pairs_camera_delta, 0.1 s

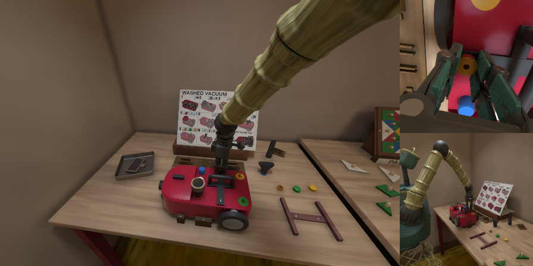R 97 158 645, 0 85 53, -29 51 -81, 23. Base. Camera 624, 0 -85 -52

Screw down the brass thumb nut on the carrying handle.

position x=+0 y=+0 z=+0 rotation rx=+0.0 ry=-1.3 rz=-0.8 grip=-10 | base forward=+0 left=+0 turn_left=+0.0
